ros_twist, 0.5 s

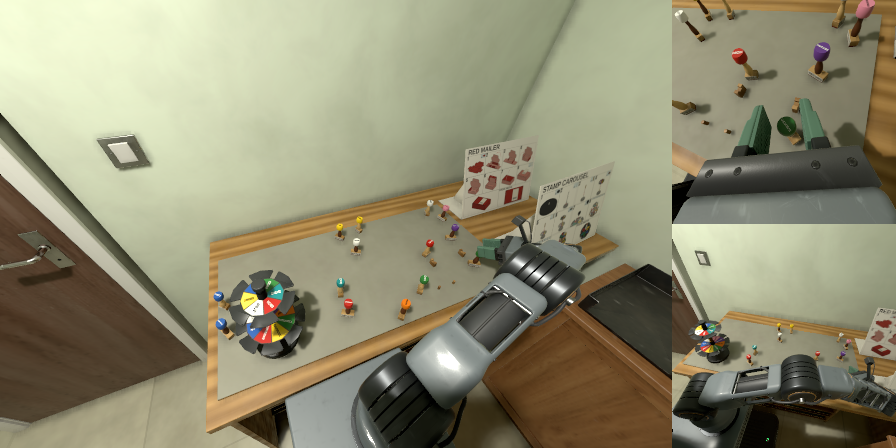R 325 -520 101, 80 36 -48, 41 -91 0, 38. Base. Camera 18 136 674, 70 -27 -66, -37 -93 0

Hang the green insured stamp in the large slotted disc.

twist: {linear: {x: 0.005, y: 0.003, z: -0.027}, angular: {x: 0.00, y: 0.00, z: 0.00}}
gripper: {position: 0.038}
cmd_vel: {linear: {x: 0.000, y: 0.000}, angular: {z: 0.000}}
